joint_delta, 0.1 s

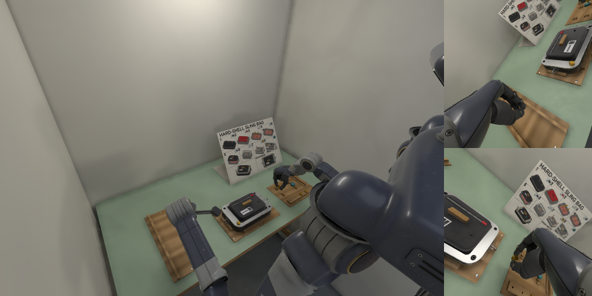R joints 32 10 -42 103 -1 -74 12, 489 -168 922, 0 0 -100, 100 0 0, 4, tips 15 33 124, 17 58 126, 7 45 64, -10 41 57, -21 41 52. L joints 74 41 -73 91 56 -69 -28, 497 300 944, 0 0 -100, -87 50 1, 0, tips 15 -42 124, 24 -50 125, 6 -50 125, -10 -41 60, -21 -40 54. Torso joints 686. Base. Camera 4 522 1623, 69 -49 -53, -57 -82 3

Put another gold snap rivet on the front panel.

R391569469441468488646496t501512497i501488496m500500500r500500500l500501499 L500500500500501500500500t500496499i499502499m500502499r500500500l500500500 B500500500
